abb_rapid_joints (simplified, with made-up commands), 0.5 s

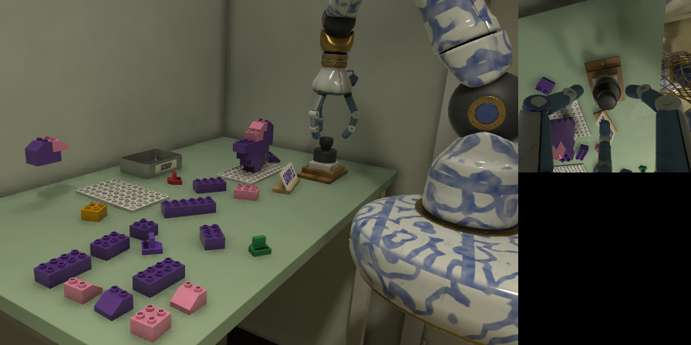R joints 7 27 -46 108 24 54 166, 373 -293 109, 0 -1 -100, -66 75 -1, 70, tips 0 -43 147, 37 21 147, -37 22 147. Torso joints 434. Base. Camera 113 745 323, 37 -88 -30, -92 -40 5
MoveAbsJ [6.6,27.1,-45.5,108.5,23.6,53.8,165.6], v10, fine, tool0;
g_MoveTo 69.9;
Set_thumb [0.0,-43.4,146.7];
Set_index [37.0,21.5,146.8];
Set_middle [-36.9,21.6,146.9];
Set_torso [434.3];
Set_base [0.0,0.0,0.0];

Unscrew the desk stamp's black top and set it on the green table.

MoveAbsJ [7.2,29.1,-43.6,111.8,26.3,48.9,163.7], v80, fine, tool0;
g_MoveTo 70.0;
Set_index [36.7,21.9,146.9];
Set_middle [-37.1,21.8,147.0];
Set_base [-0.1,0.0,0.0];
